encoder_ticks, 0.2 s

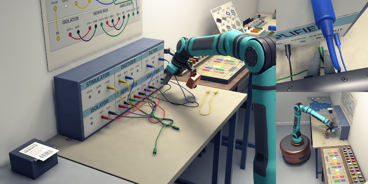R joints 23 8 99 23 50 132, 786 -230 64, 49 12 -86, 24 -97 0, 10. Camera -421 1144 760, 66 -65 -38, -70 -71 -2
2305,2136,3172,2309,2620,3554,10

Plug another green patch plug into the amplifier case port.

2301,2144,3160,2297,2627,3566,0
